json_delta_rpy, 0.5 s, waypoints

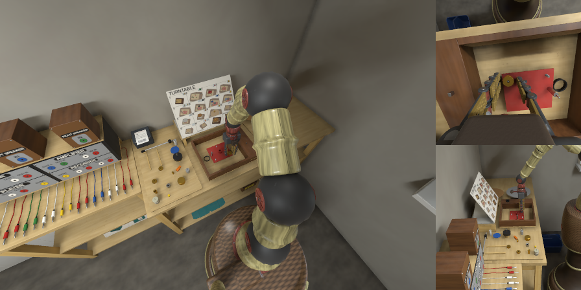R 530 -141 63, -1 1 -100, 3 100 1, 41. Base. Camera 46 160 899, 54 -24 -80, -41 -91 0

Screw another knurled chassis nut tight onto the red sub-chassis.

{"arm": {"position": {"x": 1.4, "y": 38.2, "z": 49.8}, "rotation": {"roll": 0.0, "pitch": 0.0, "yaw": 12.3}}, "base": {"forward": -0.1, "left": 0.0, "turn_left": 0.0}}
